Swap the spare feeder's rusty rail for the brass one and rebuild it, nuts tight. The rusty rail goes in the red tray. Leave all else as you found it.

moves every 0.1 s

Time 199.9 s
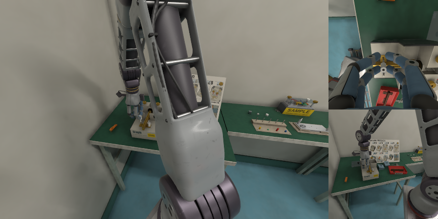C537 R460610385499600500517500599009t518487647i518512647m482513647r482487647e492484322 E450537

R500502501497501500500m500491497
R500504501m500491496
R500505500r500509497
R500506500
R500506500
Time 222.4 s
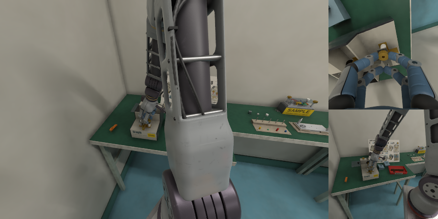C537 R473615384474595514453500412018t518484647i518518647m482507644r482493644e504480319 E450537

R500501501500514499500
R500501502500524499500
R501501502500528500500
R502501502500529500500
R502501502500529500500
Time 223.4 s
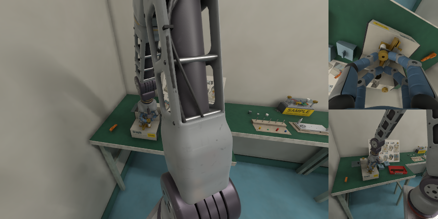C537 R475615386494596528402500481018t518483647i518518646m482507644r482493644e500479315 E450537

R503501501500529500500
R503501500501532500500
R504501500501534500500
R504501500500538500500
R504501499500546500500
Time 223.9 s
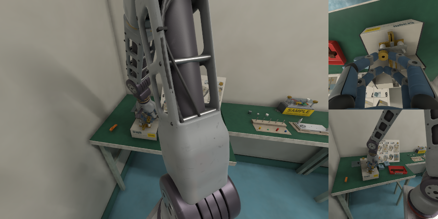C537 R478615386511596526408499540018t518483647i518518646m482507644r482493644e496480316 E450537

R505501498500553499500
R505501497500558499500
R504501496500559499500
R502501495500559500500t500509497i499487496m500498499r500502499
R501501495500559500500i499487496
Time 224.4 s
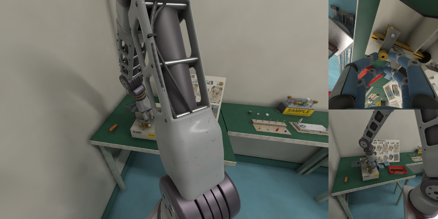C537 R480615383528596505484500599018t518483647i518517646m482507644r482493643e491484322 E450537

R501501494500560500500i499488496
R500501494500560499500i499489496
R498501495500560499500i499489496
R497501495500559500500
R496501496500559500500
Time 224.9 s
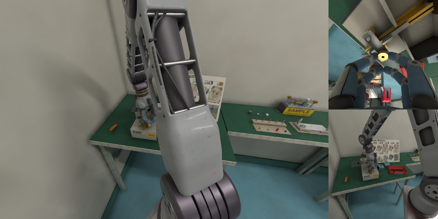C537 R478615379518596479577500564018t518483647i518517646m482507643r482493643e492488330 E450537

R495501497499559500500
R495501498499559500500
R495501499500560500500
R495501500500560500500
R495501502500559500500
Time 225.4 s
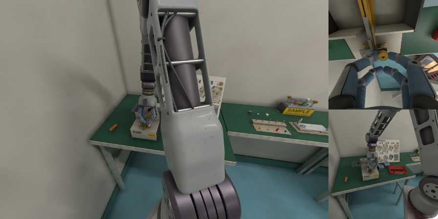C537 R475615379490596474594500466018t518483647i518517646m482507643r482493643e498488332 E450537

R495501503500559500500
R495501503500559500500i499489496m500499499r500501499
R496501504500559501500t501508497i499489496
R498501505500556501500i499488496
R499501505500549500500t501509497i499487496m500497499r500503499
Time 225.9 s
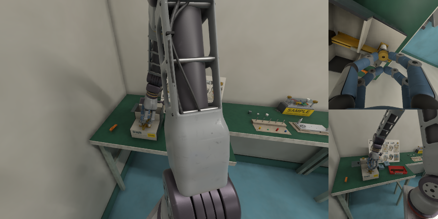C537 R472615381472596495521501402018t518484647i518518646m482507643r482493643e503484326 E450537

R499501503500537500500t500511496i499485495m500495498r500504498
R499501502500520500500i499485495r500505498
R500501500500507500500i499485495
R500501500t500510496i499486495m500497499r500504499
Ri499486495r500503499
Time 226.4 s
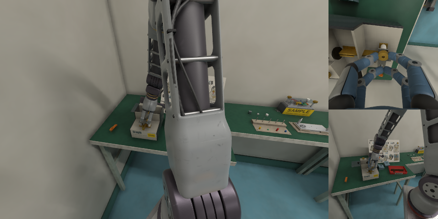C537 R472615382472596502495501400018t518484647i518518646m482507643r482494643e504482323 E450537

R500501500500498501500t500507497i499491497m500498499r500502499
R500500499500495501500t500501500i500498500m500499500r500501500
R500500498500488500500t500499500i500501500m500500499r500499500
R500498497500474500500m500501500
R500498496500461500500t500499500i500501500r500499500
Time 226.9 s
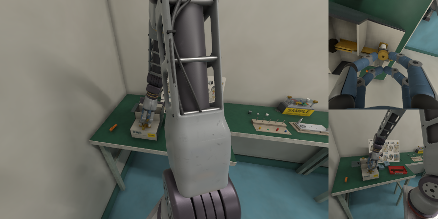C537 R472615382471596497513501401022t518481647i518519647m482507643r482492643e504483324 E450537

R502498496500450500500i500501500m500501500r500499500
R503499495500442500500t500497500i500503500m500504500r500496500
R504499496499439500500
R505499496499438500500m500505501r500495501
R506500498500438500500m500507502r500493502
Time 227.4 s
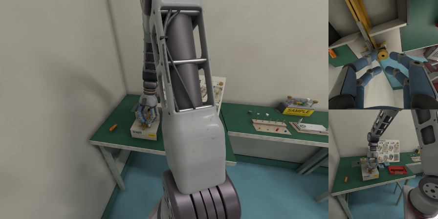C537 R475614378490596473595501467028t518478647i518522647m482512644r482488644e500487331 E450537

R506500499500439500500i500499500m500507503r500493502
R506500500500439500500i500499500m500507502r500493502
R506499501500439500500
R506500503500438500500m500503501r500497501
R504500504500438500500
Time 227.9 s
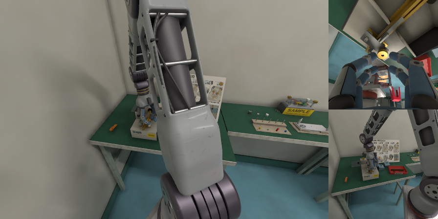C537 R479614379519596479572500569027t518478647i518521647m482520646r482480646e493488330 E450537

R503500505500439500500
R503499506501439500500m500501500r500499500
R502500506501439500500
R500499506500438500500
R498500506500438500500
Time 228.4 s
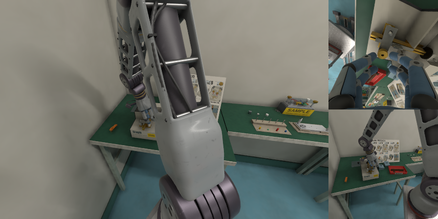C537 R480614383527596508472500596027t518478647i518521647m482521647r482479646e491484323 E450537

R497500505500439500500
R496500504500439500500
R496500504500441500500
R496499502500449500500
R496499502500457500500
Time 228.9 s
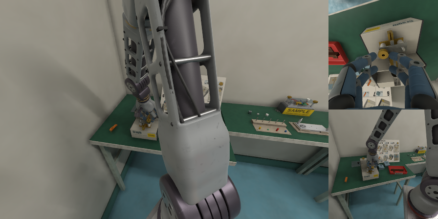C537 R477614386509596527404500529027t518478647i518521647m482522647r482479646e496480316 E450537

R496500501500462500500
R496500501500466500500
R497500499500470500500
R497499499500472500500
R498500500500472500500
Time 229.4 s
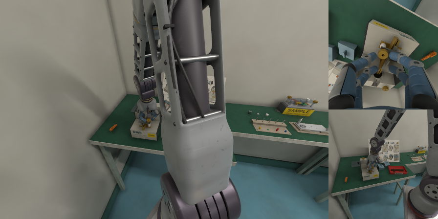C537 R475613386493596528404500474027t518478647i518521647m482522647r482479646e500479314 E450537

R497500499500472501500
R498500499500472501500
R497500498500472500500
R497500499500472500500
R497501498500471500500
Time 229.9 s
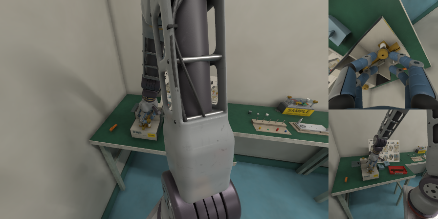C537 R473614385480596521427500431027t518478647i518521647m482522647r482479646e502479316 E450537

R498502498500467500500
R498504497500467500500
R499503498500479500500
R500501499500492500500
hold
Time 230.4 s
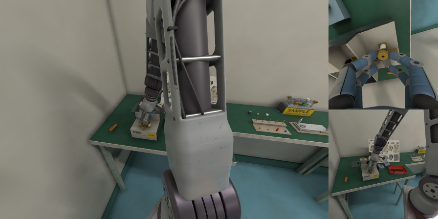C537 R473615384474596513456500410027t518478647i518521647m482522647r482479646e503480319 E450537

hold
R500500500500501500500t500503500i500498500m500498500r500502500
R500500500500502500500t500506500i500495500m500495500r500504500
R500500500500504500500t500506500i500495500r500504500
R500500501500506500500t500502500i500495500m500495500r500504500
R501500502500516500500t500504498i500495498m500497499r500503499
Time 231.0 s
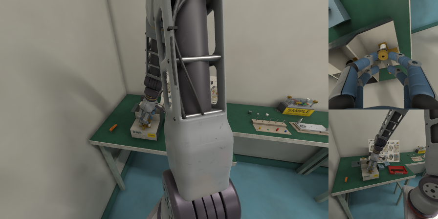C537 R473615384475596514451500413020t518482648i518518647m482517647r482483646e503480319 E450537

R502500502500527500500t500509497i500489496m500491497r500509497
R502500502500530500500t500512495i500483493m500487494r500514494
R502500502500528500500t500512495m500488495
R502500502500527500500t500513495i500482493m500492497r500508497
R502500502500527500500
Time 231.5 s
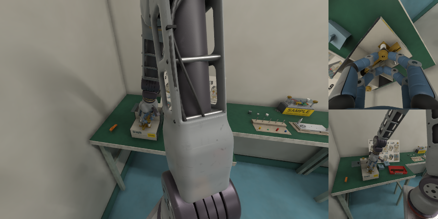C537 R474615385484596524417500444018t518484647i518517646m482506642r482493642e502479316 E450537

R502500501500527500500i500483494m500496499r500504499
R503500501500527500500t500512496i500484494m500497499r500503499
R503500501500527500500t500511496i500485495m500498499r500502499
R503500501500527500500t500510496i500486495m500499499r500501499
R503500501500527499500t501509497i500488496m500499500r500500501
